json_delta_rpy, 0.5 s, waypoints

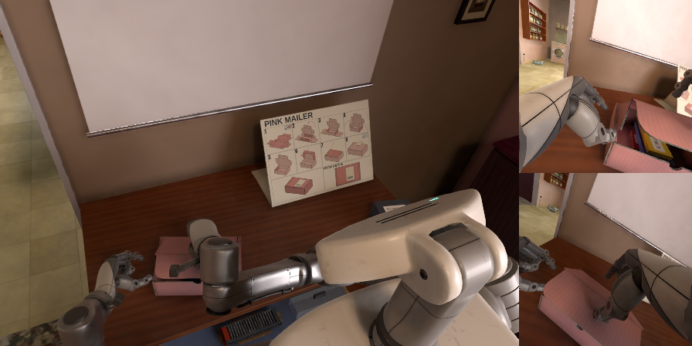R 516 160 934, 26 9 -96, 96 -11 25, 44, tips 12 10 134, 16 92 136, 7 47 80, -11 44 71. L 555 289 861, 30 -75 -58, -95 -22 -22, 27, tips 14 -20 134, 16 -79 135, 7 -47 79, -11 -44 71. Base. Camera -63 258 1745, 67 -30 -68, -36 -93 6

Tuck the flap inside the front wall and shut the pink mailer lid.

{"right": {"position": {"x": 9.4, "y": 26.5, "z": 0.5}, "rotation": {"roll": 0.3, "pitch": 0.0, "yaw": -1.3}, "thumb": {"thumb_x": 0.0, "thumb_y": 0.0, "thumb_z": -1.0}, "index": {"index_x": 0.1, "index_y": -0.3, "index_z": -0.2}, "middle": {"middle_x": 0.0, "middle_y": 0.0, "middle_z": 0.1}, "ring": {"ring_x": 0.0, "ring_y": 0.2, "ring_z": -0.2}}, "left": {"position": {"x": 31.3, "y": 5.8, "z": -0.8}, "rotation": {"roll": 14.9, "pitch": -2.0, "yaw": -15.7}, "grip": 0.23, "thumb": {"thumb_x": 0.1, "thumb_y": -2.5, "thumb_z": 0.7}, "index": {"index_x": 0.0, "index_y": 0.5, "index_z": 0.0}, "middle": {"middle_x": 0.0, "middle_y": -0.1, "middle_z": 1.3}, "ring": {"ring_x": 0.0, "ring_y": -0.2, "ring_z": -0.2}}}
